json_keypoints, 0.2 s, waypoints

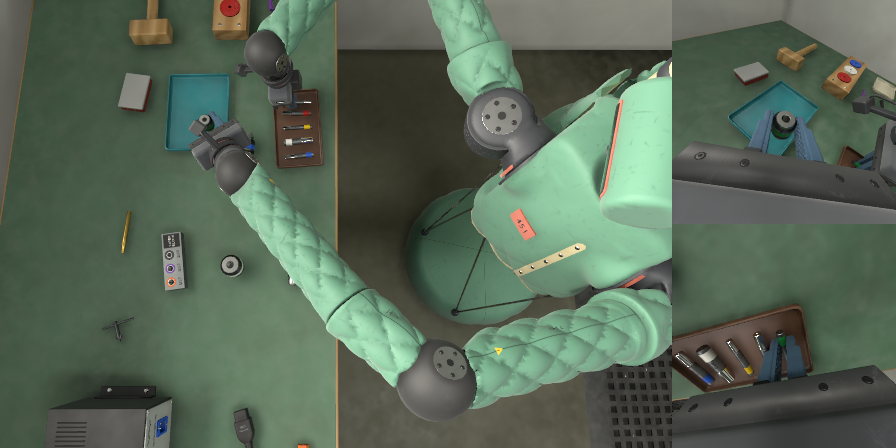R 355 -623 19, -13 10 -99, -59 -81 -1, 9. L 559 -646 131, -7 -87 -49, -100 8 0, 29. Camera 604 -139 1079, -13 -16 -98, -79 61 1
{"right": {"points": [370.8, -634.9, 137.0, 363.8, -611.2, 18.7, 346.9, -634.5, 18.5]}, "left": {"points": [567.4, -541.6, 190.6, 534.1, -643.5, 131.3, 583.4, -647.6, 131.2]}}

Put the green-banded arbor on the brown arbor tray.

{"right": {"points": [370.2, -634.6, 136.5, 368.2, -605.3, 18.1, 342.6, -640.7, 17.9]}, "left": {"points": [567.5, -541.3, 190.8, 548.8, -644.4, 131.5, 568.8, -646.1, 131.5]}}
